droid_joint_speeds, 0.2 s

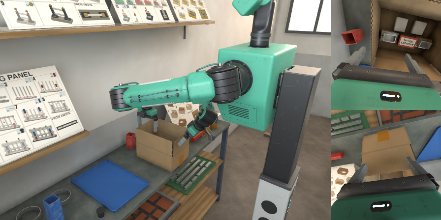R joints 66 7 -117 123 24 -99 123, 357 31 977, 56 3 -82, -4 100 0, 110. L joints 75 22 -98 84 77 -75 -23, 608 70 985, 0 1 -100, -100 -4 0, 109. Torso joints 834. Base. Camera -259 976 1619, 58 -72 -39, -78 -63 1

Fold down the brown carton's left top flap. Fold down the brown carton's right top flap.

[-0.01, -0.03, -0.01, -0.02, -0.03, -0.02, 0.00, 0.00, -0.01, 0.01, 0.00, 0.00, -0.01, 0.01, 0.00, 0.01, 0.000, 0.000, 0.000, 0.00]
